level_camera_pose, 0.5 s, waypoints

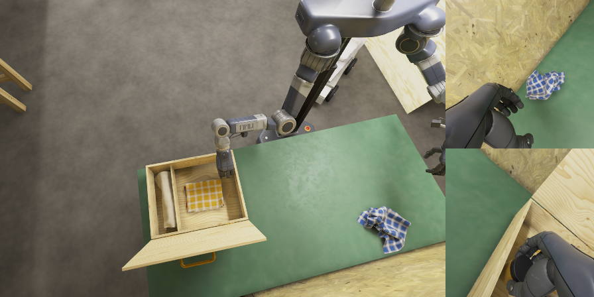R 23 1105 362, 0 100 0, 18 0 -98, 38, tips 15 20 124, 21 72 125, 4 74 125, -12 67 122, -27 88 110. L 845 936 326, 0 100 0, 10 0 99, 46, tips 15 -16 124, 21 -77 125, 4 -77 125, -13 -78 122, -28 -80 109. Base. Camera 2060, 0 92 39, 100 0 0
R506776341500600500518500402038t500500500i500500500m500500500r500500500l500500500 L711734332500600500510500599046t500500500i500500500m500500500r500500500l500500500 B500500500

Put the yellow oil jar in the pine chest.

R506785340500600500519500402023t501520496i499489497m500493498l500501500 Li500499500r500499500
